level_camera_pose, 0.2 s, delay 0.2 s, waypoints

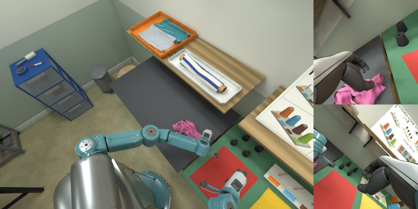R 248 790 45, 21 97 16, 77 -26 58, 30, tips 15 25 124, 21 69 126, 4 69 125. L 198 999 294, 4 99 9, -44 10 -89, 37, tips 14 -21 124, 22 -72 126, 3 -73 126. Base. Camera 1073, -11 86 50, 99 13 0
R562698261521597516577474558030t500500500i500500500m500500500 L550750324504599509456510411037t500500500i500500500m500500500 B500500500

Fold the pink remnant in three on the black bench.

R562698261520597515578475558030 L552752326501600502441502419035m501501499
